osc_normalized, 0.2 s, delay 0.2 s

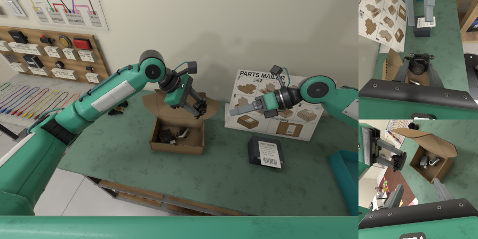R 489 -200 281, 16 78 -61, 58 -57 -58, 73. L 514 -64 284, 0 -66 -75, -92 30 -27, 43. Base. Head 0 50. Camera 132 -1 669, 64 0 -77, 0 -100 0

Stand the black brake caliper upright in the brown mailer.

[-0.022, -0.123, -0.123, -0.426, 0.069, -0.154, -0.24, 0.013, 0.001, -0.297, 0.377, 0.049, 0.156, 0.39, 0.000, 0.000, 0.000, 0.000, 0.000]
